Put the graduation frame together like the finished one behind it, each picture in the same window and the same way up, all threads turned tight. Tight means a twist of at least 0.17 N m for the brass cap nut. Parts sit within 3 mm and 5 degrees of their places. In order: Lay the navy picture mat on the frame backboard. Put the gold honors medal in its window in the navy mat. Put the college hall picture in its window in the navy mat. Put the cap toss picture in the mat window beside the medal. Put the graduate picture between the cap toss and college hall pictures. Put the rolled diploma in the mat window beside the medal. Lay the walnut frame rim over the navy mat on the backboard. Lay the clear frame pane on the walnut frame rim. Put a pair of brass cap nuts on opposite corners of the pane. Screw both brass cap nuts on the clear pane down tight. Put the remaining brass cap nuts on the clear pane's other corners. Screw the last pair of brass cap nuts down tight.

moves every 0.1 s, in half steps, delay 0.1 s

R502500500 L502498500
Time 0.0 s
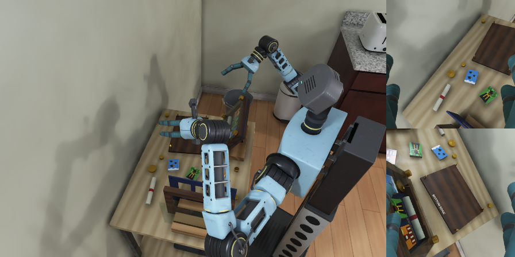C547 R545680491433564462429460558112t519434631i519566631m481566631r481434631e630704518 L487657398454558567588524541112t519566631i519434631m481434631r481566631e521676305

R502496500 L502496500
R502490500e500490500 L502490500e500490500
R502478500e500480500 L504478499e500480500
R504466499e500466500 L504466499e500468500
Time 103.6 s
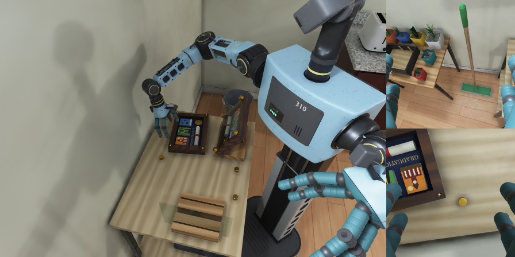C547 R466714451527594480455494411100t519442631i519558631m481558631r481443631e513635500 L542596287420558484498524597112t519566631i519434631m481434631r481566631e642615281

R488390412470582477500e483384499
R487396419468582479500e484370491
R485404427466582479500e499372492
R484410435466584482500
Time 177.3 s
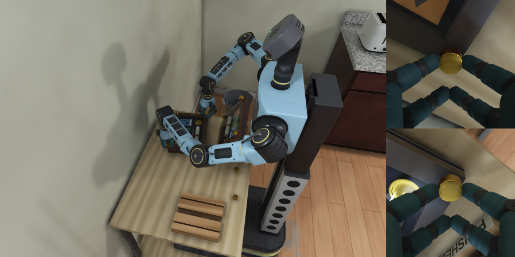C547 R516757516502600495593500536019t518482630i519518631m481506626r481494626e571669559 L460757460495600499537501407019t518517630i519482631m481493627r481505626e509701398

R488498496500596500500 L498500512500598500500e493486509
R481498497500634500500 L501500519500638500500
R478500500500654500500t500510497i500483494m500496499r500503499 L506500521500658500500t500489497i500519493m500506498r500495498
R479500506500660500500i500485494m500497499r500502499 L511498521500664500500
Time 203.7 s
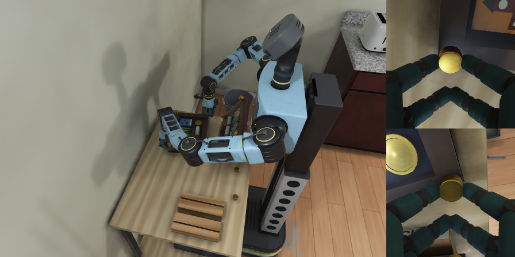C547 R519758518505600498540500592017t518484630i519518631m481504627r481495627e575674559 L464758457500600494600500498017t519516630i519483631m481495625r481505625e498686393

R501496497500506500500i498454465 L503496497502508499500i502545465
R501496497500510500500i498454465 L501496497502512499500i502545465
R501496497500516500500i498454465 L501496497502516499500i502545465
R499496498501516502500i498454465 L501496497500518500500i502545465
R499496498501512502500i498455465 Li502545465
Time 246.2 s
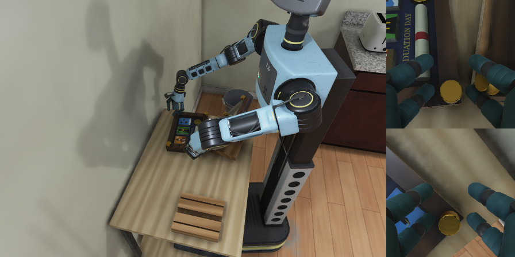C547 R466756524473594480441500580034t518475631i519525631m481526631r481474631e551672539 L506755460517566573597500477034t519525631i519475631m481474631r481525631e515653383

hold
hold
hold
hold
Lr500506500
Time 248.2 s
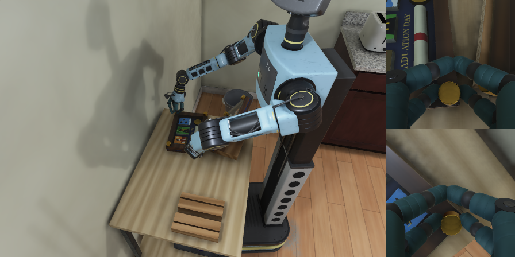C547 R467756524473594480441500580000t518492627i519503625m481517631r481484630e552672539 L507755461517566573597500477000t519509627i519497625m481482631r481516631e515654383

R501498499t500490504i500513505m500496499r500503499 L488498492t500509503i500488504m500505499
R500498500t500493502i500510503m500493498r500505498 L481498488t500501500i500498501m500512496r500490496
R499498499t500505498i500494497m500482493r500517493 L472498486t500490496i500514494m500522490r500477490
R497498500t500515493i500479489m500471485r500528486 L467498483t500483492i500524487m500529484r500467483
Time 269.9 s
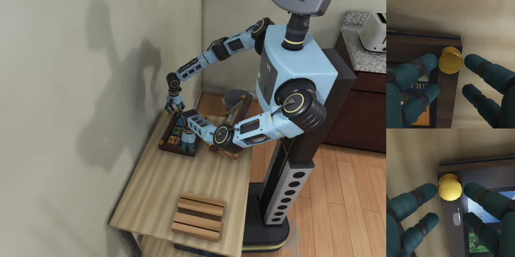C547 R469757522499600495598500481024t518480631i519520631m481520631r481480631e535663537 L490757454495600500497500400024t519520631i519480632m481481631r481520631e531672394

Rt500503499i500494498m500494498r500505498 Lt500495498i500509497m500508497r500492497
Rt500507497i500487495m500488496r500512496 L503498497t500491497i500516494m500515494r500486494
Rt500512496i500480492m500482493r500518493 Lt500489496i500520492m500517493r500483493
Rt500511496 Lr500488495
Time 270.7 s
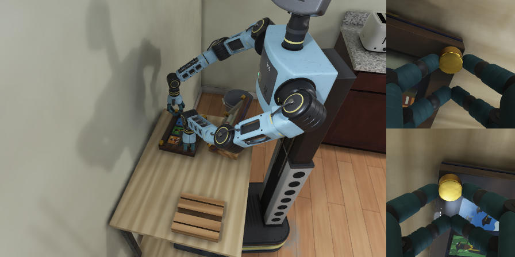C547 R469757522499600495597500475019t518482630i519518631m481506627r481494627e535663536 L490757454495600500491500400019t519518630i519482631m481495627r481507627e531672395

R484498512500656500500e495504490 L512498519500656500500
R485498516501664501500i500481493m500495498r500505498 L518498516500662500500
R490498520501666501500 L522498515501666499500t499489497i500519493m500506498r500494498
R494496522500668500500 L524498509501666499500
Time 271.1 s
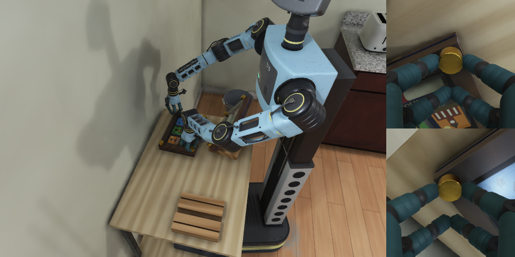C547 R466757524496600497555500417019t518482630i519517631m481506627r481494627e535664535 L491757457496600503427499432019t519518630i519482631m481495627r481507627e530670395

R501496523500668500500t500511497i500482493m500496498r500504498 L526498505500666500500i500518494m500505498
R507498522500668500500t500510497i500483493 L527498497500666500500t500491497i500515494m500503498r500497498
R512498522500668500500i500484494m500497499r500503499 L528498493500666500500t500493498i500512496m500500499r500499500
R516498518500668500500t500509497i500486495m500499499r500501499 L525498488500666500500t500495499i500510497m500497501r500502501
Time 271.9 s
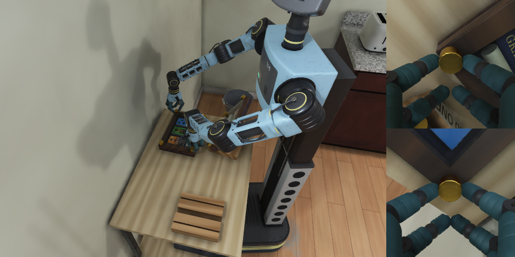C547 R469757532499600505403500474020t519482631i519518631m481507627r481492628e538667535 L498757456504600502458500591021t518519631i519482631m481491628r481510629e525666393

R528496493500668500500t500506498i500490496m500502501r500498500 L504498471500666497500t500494498i500510497m500501500r500499500
R526496486500668500500t500505499i500491497m500503502r500497501 L497498473499668499500t500493498i499512496m500504499r500496499
R523498483500668500500t500504499i500492497m500504502r500497501 L493498475500668500500t500492498i499513496
R520498478500668500500i500491497m500502501 L488498478500666500500t500493498i499512496
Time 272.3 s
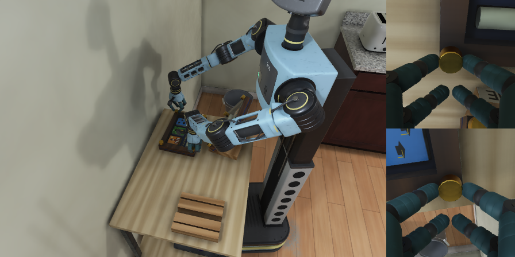C547 R473757531503600504419500559020t518482631i519518631m481510629r481490629e541669535 L498757452504600497544500590020t519518631i519482631m481493628r481508628e523664393

R514498475500668500500 L484498479500666500500t500495498i499510497m500499500r500501500
R509498473500668500500i500492497e506516484 L481498485500666500500t500496499i499508498m500497501r500503501
R504498471500666500500 L478498488500666500500t500497499i499506498m500496501r500504501
R499496472500666500500 L477498495500666500500i499506498m500496501r500504501
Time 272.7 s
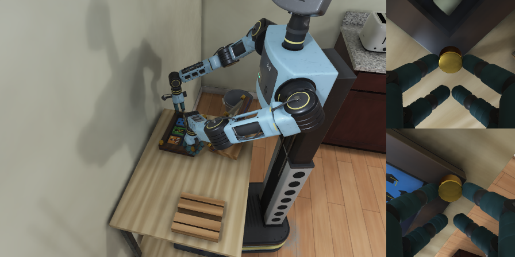C547 R475757527505600500495500600020t518482631i519518631m481511629r481489629e542672533 L495757449501600495597501523020t519518631i519481632m481491629r481510629e521661393

R493496472500666500500i500493498 L477498501500666500500t500498500i499504499m500498501r500502501
R488496475500668500500t500501500i500498500 L478498507500666500500t500499500i500502500m500501500r500499500
R486498479500652500500t500499500i500501500m500501500r500499500 L482498511500650500500t500501500i500499500
R495498490500568500500t500496500i500503500m500504500r500497500 L494500503499568499500t500503500i500497500m500499500r500501500
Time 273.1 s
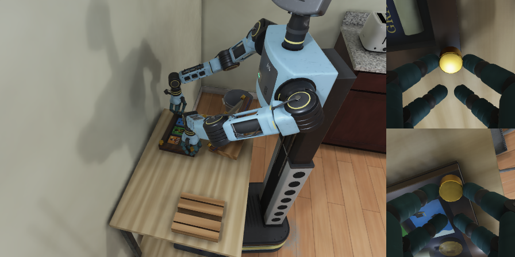C547 R473757524504600496574500567022t518481631i519520632m481511629r481489629e543676529 L492757450497600496580500441022t519519631i519481632m481490629r481511629e521659395

R507498501500472500500t500494500i500504499m500506500r500494500e496494507 L505500494500474500500t500505500i500495500m500496500r500504500
R513498512501392501500t500494500i500507499m500512501r500489501 L518498489500394500500t500508500i500493500m500487501r500512501
R514498518501354501500i500505500m500511502r500489502 L524498489500354500500t500504499i500495499m500487501r500512501e507516487
R512498519500340500500i500502500 L525496493500340500500t500502499m500490501r500510501
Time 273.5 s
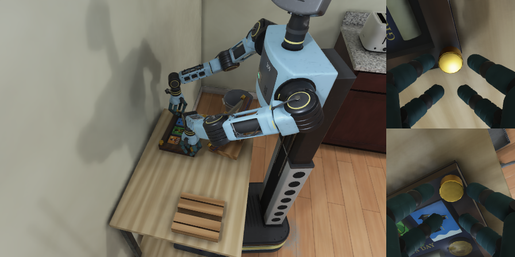C547 R474757525504600498551500586035t518475631i519526631m481521630r481480630e543674530 L493757450498600495594500466035t519526631i519474632m481480630r481520630e521660394

R508496521500334500500m500505501r500495501 L527498497500336500500m500494501
R502494524500334500500 L526496502500334500500t500500501r500503501
R498496523500332500500 L526498507500334500500
R491496522500334500500 L522498512499334501500
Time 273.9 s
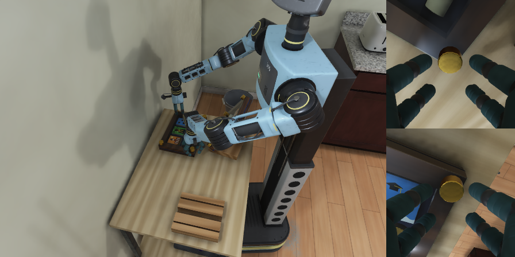C547 R474757528505600501477500597036t518474631i519526631m481525631r481475631e542672533 L496757450502600496591500541036t519526631i519474631m481475631r481525631e522662393

R487496518500334500500 L519498518500334500500
R482498514500334500500 L514498521500334500500
R481498509500332500500r500499500e478480504 L508498521500334500500
R479498502500332500500e476480502 L504498522500334500500
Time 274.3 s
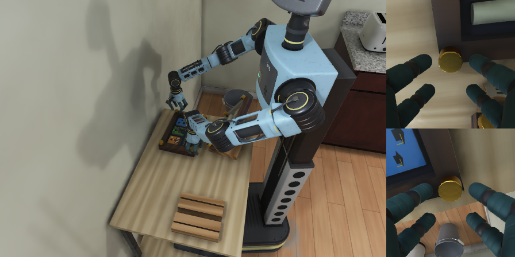C547 R471757531502600505406500533036t518474631i519526631m481525631r481475631e540669535 L499757453505600499516500599036t519526632i519473631m481475631r481526631e524665392

R477496498501332501500 L497498521500334500500
R478496494501334501500 L492500520500334500500
R480498487501334501500 L487498518500334500500
R484498482500332500500 L485500513500334500500
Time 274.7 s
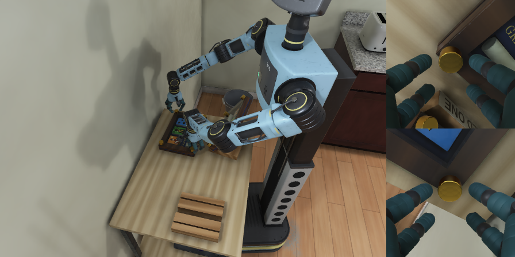C547 R468757531497600505410500457036t518474631i519526631m481525631r481474631e538667536 L498757456504600503442500582036t519526632i519473631m481475631r481526631e526666393

R488498478501332499500 L482498511499334501500
R492496476500332500500 L479498505499334501500
R497498473501334501500 L479498500499334501500
R502498474501334501500 L477500493501334501500
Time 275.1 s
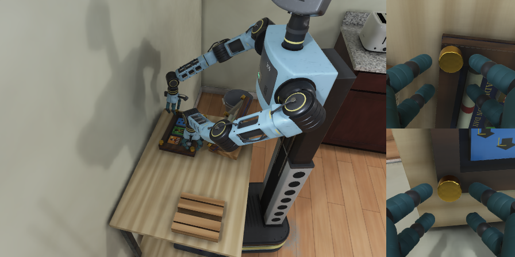C547 R466757527495600500488500401036t518474631i519526631m481525631r481474631e536665535 L494757458500600505400500496036t519526632i519473631m481475631r481526631e528668395

R507498474501332501500 L480500490501334501500
R513500477500332500500 L482500484501334501500e517516502
R517500478500332500500t500505500i500495500m500496500r500504500 L485500478500334500500t500494500i500505500m500505500r500495500e517516502
R522500482500334500500 L490500475500334500500i500510500
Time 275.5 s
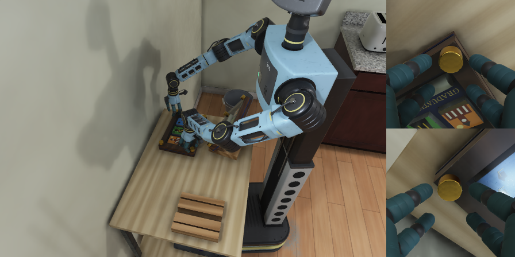C547 R467757524496600497570500428033t518475631i519525631m481525631r481475631e535664536 L491757457496600503440500420034t519525632i519474631m481475631r481525631e530670395

R523498486500342500500t500505500i500495500m500495500r500504500 L495500473499342501500t500494499i500505500m500505500r500495500
R519498491500382500500t500505500i500495500m500496500r500504500 L499500480499382501500t500495500i500505500m500505500r500495500
R513498495500430500500i500495500m500496500r500504500 Lt500497499i500502499m500503499r500497499
Rt500501500m500496500r500504500 Lt500494498i500509497m500508497r500491497
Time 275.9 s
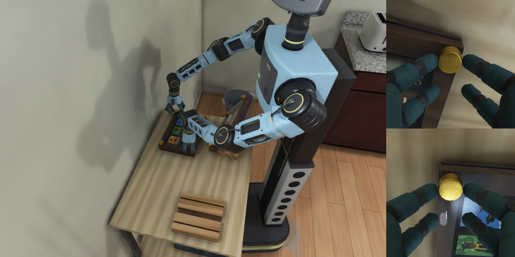C547 R469757522499600495599500486023t518481631i519520631m481520631r481479631e535663536 L490757454495600500502500400022t519519631i519480631m481481631r481519631e532672395

Rt500503499i500496499m500497499 L503498497501490501500t500490496i500516494m500514494r500485494
Rt500508497i500489496m500491497r500509497 L501498499t500488495i500519492m500516493r500484493
Rt500513495i500482493m500485494r500515494 Li500518493m500511495r500489495
Rt500513495i500481492m500485494r500515494 L501498499500500500500t500487496i500519493m500507498r500493498
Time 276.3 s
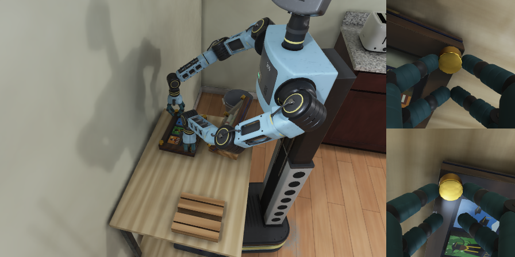C547 R470757522500600495600500494019t518482631i519518631m481511628r481489628e535663537 L490757453495600500510500401019t519517630i519482630m481494626r481506626e532673394

Rt500514495i500480491m500489495
Rt500513496i500481492m500495498r500505498
Rt500512496i500483493m500497499r500503499
R501496499500508500500t500510497i500485495m500499500r500501500 L503498500500508500500t500491497i500514496m500501500r500499500
R494496500500550500500t500509497i500487495m500500501r500499500e494498497 L503498506500550500500t500492497i500512496m500499500r500502500
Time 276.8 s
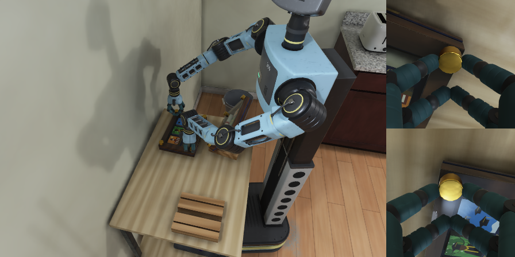C547 R470757522500600495600500494019t518483631i519518631m481506627r481493627e535663537 L490757453495600499510500400019t519517631i519482630m481494627r481506627e532672395

R489498503500598500500t500508498i500488496m500502501r500498501 L505498513500596500500t500494498i500510497m500497501r500503501
R485498508500638500500t501507498i500490497m500503501r500497501 L508498518500636500500t500495498i500508497m500496501r500504501
R484496512500656500500t501506498i500491497m500503501r500496501 L512498519500654500500
R485498516500664500500i500492498m500504502r500496502 L516498518500662500500t500492498i500511497m500501500r500499500
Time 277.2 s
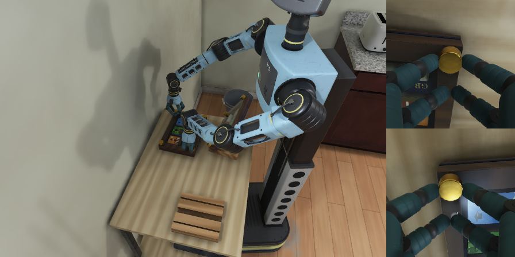C547 R468757523498600495590500457020t518482631i519518631m481508628r481491627e535663536 L490757455495600501472500404020t519518631i519482631m481491628r481509628e531672395

R491498519500666500500m500503501 L522498515500666500500t500489497i500516495m500506498r500494498
R497498521500668500500t500508498i500490497m500499500r500501500 L526498510500666500500t500487495i500519493m500509496r500491496
R501496523500668500500i500489496m500498499e500504494 L527498506500666500500t500489496i500517494m500505498r500495498
R507496522500668500500 L528498499501666499500t500492497i500513495m500499500r500501500
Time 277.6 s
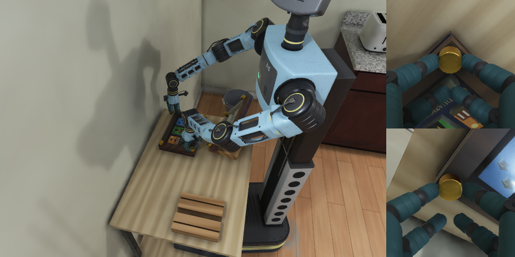C547 R465757526495600499514500401020t519482631i519518631m481510629r481488629e535665535 L493757458498600504405499470019t519517631i519482631m481494627r481506627e529669395

R511496521500668500500t500507498i500491497m500501500r500499500 L528498493501666499500t500494498i500510497m500497501r500503501
R516498518500668500500t500506498i500493498m500503501r500498501 L526498486501666499500t499495499i500508498m500495502r500505502
R522498515500666500500t500505498i500494498m500504501r500496501 L523498483500666500500
R524498509500666500500i500495498 L519498479500666500500t500493498i500509497m500499501r500501501
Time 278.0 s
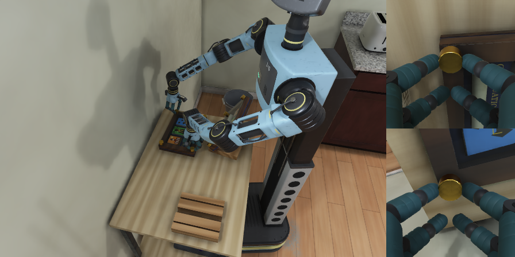C547 R466757530496600503431500427020t518482631i519518631m481511629r481488629e537666535 L497757458503600504416500555020t519518631i519482631m481490628r481510628e527667394

R526496505500666500500i500494498r500498500 L516498477500666500500
R528496499500668500500t500508498i500489497m500496499r500504499 L510498474500666500500t500494498i500508497m500499500r500500499
R528496493500668500500t500511496i500483493m500490496r500510496e510512498 L504498471500666500500t500495498i500507497r500502500
R525496488500668500500t501513495i500480492m500488495r500512495e510512495 L499498472500668500500t500496499i500506498m500497501r500503501
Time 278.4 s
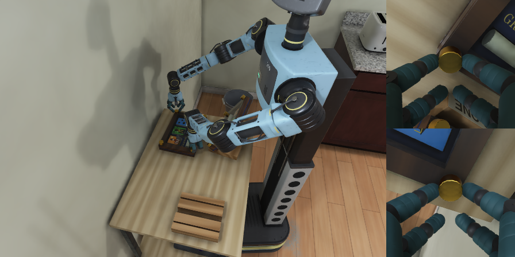C547 R470757532500600505400500507020t518482631i519518631m481511629r481488629e539668535 L499757455505600501489500599020t519518631i519481631m481489629r481510628e524665393

R523496483500668500500t501511496i500482493m500493497r500507497e508512494 L493498472499666499500t500495498i500508497m500499500r500501500
R519496479500668500500t501509497i500486495m500500501r500500501 L488498475500666500500t500492498i500513496m500504499r500496499
R514496475500668500500t500507498i500488496m500503501r500497501 L484498479499666499500t500490497i500515495m500507497r500493497
R509496473500668500500t500506499i500490497m500504502r500496502 L479498484500666500500t499489496i500516494m500508497r500492497
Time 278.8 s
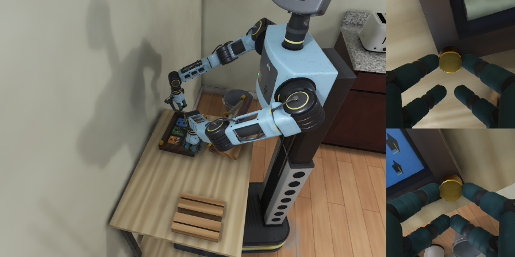C547 R474757530504600503443500582019t519483631i519518631m481507627r481492627e541670534 L498757451503600496570500571019t519518631i519482631m481490628r481510628e522663392

R504496471500668500500t500505499i500492498m500505502r500495502 L477498490500666500500t499490496i500513495m500504498r500497498
R499496472500666500500t500504499i501493498m500505502r500495502 L477498495500666500500t500492497i500511496m500499500r500501500
R495498473500666500500t500503499i500495499 L477498501500666500500t500495499i500507498m500498501r500502501
R489498476500668500500t500501500i500498500m500499500r500501500e500518476 L479498505500666500500t500498499i500503499m500499500r500500501
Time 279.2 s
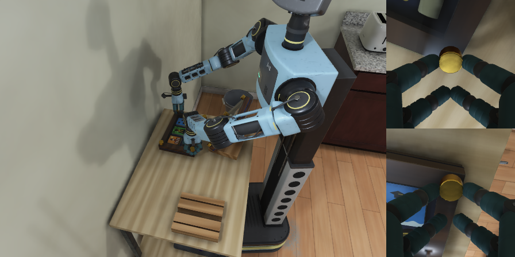C547 R474757526505600498528500596020t518482631i519519632m481511629r481487629e543674531 L494757449499600495600500491019t519518631i519482631m481492627r481508627e521660394

R486498482500652500500t500499500i500500499m500498499r500502499 L482498508500650500500t500501500i500499500r500500499
R495498490501568501500t500496500i500502499m500500499r500500499 L492498503500568500500t500503500i500497500m500498500r500502500
R507498501501472501500t500495499i500504499m500504499r500496499 L507498495500474500500t500505500i500495500m500495500r500505500
R513498509501392501500t500492499i500508499m500512501r500489501 L518498492500394500500t500508500i500492500m500487503r500513503
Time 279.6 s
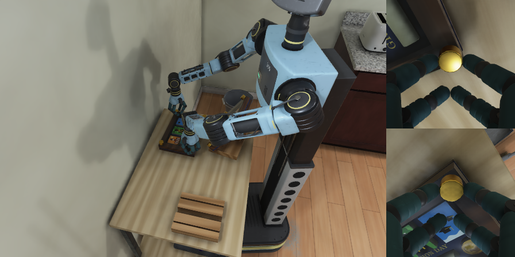C547 R472757523503600496581500558025t518480631i519521631m481511629r481488629e543676529 L491757450496600496573500432025t519520631i519479631m481491627r481509627e521659395

R515498516500354500500t500495500i500505500m500512502r500489502 L525498490500354500500t500505500i500495500m500487503r500514503
R511496521500338500500i500502500m500510502r500491502 L527498492500340500500i500498500m500489503r500512503
R508496524500334500500 L527498497500336500500m500493502
R502494524500334500500m500504501r500497501e485474522 L526496502500334500500r500504501e511518491
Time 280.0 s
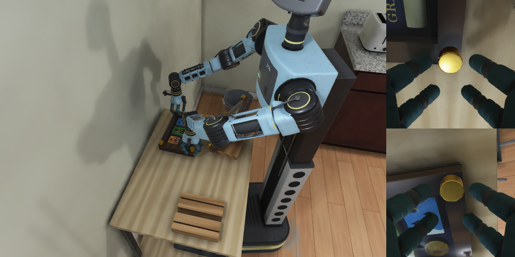C547 R474757525505600499532500595036t518474631i519527631m481522630r481477630e543674531 L494757449499600495599500487036t519526631i519474631m481479630r481521630e521660394

R497496521500334500500e484474518 L524496509500334500500m500497500e512520492
R492496520501334499500 L522498512500334500500m500498500
R487496518500334500500 L518498516499334501500r500501500
R482496514500332500500 L514498521500334500500
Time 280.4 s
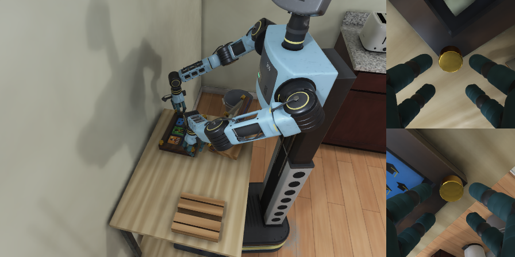C547 R473757530504600503437500578036t518474631i519526631m481526631r481475631e541669535 L498757451504600497565500576036t519526631i519474631m481474631r481525631e523664392

R479498511500332500500 L509498522500334500500
R479498505500332500500 L504498522500334500500
R479498500501334501500 L497500521500334500500
R480498492501334501500 L492500520500334500500
